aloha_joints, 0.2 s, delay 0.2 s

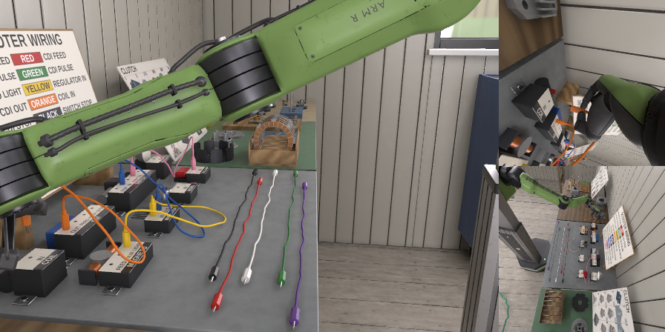R joints 3 63 54 -94 34, 172 -766 118, -87 -10 -48, 11 -99 1, 1, tips 18 35 106, 19 56 108, 6 45 63, -10 43 56. Torso joints 728. Base. Camera 668 -286 358, -92 -28 -28, -29 96 0
[0.056, 1.101, 0.937, -1.648, 0.600, 0.01, 0.018, 0.035, 0.106, 0.019, 0.056, 0.108, 0.006, 0.045, 0.063, -0.010, 0.043, 0.056, 0.728, 0.000, 0.000, 0.000]

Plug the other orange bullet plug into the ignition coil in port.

[0.007, 1.068, 0.925, -1.538, 0.648, 0.00, 0.018, 0.039, 0.104, 0.019, 0.051, 0.106, 0.006, 0.045, 0.063, -0.010, 0.043, 0.055, 0.728, 0.000, 0.000, 0.000]
